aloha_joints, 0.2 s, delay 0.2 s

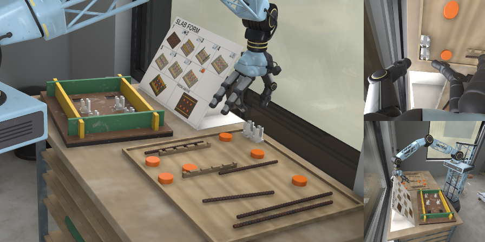R joints 21 67 32 60 -35 60 -154, 936 -104 911, 2 -1 -100, -96 27 -3, 51, tips 0 -46 176, 30 124 157, 0 28 178, -30 124 157. Torso joints 570. Camera -492 -1059 1556, 70 60 -39, 67 -74 6
[0.374, 1.162, 0.563, 1.048, -0.607, 1.056, -2.684, 0.33, 0.000, -0.046, 0.176, 0.030, 0.124, 0.157, 0.000, 0.028, 0.178, -0.030, 0.124, 0.157, 0.570]

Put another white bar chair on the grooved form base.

[0.373, 1.158, 0.559, 1.055, -0.610, 1.046, -2.677, 0.22, 0.000, -0.036, 0.175, 0.030, 0.124, 0.158, 0.000, 0.021, 0.177, -0.030, 0.125, 0.157, 0.570]
